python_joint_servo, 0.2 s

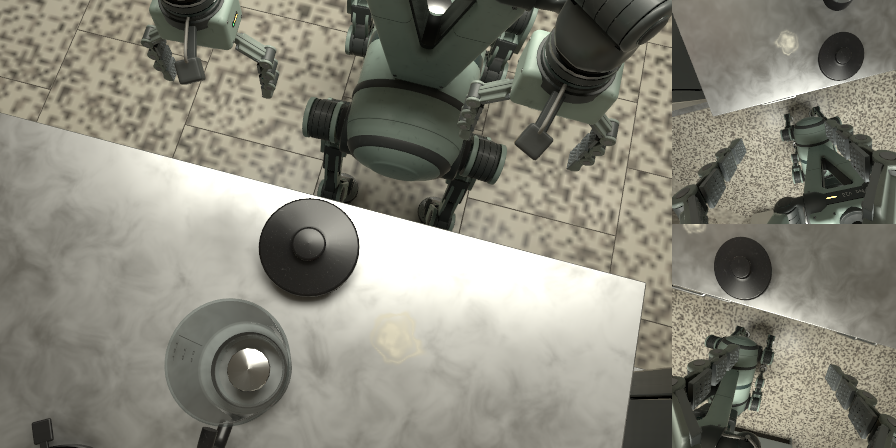R joints -15 137 49 96 138 -100 36, 439 -239 1094, 7 3 -100, 6 -100 -3, 116. L joints 161 22 -128 74 -31 105 -143, 462 131 1176, 6 -1 -100, -3 -100 1, 109. Torso joints 228. Camera 783 10 1832, -26 -7 -96, -27 96 0
right.servo_j([-0.270, 2.389, 0.850, 1.667, 2.410, -1.748, 0.620])
right.gripper.move(0.116)
left.servo_j([2.813, 0.378, -2.227, 1.293, -0.549, 1.837, -2.491])
left.gripper.move(0.109)
torso.move(0.228)

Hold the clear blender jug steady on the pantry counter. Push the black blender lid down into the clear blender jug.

right.servo_j([-0.318, 2.335, 0.870, 1.687, 2.340, -1.626, 0.510])
left.servo_j([2.770, 0.446, -2.095, 1.416, -0.649, 1.730, -2.416])
left.gripper.move(0.076)
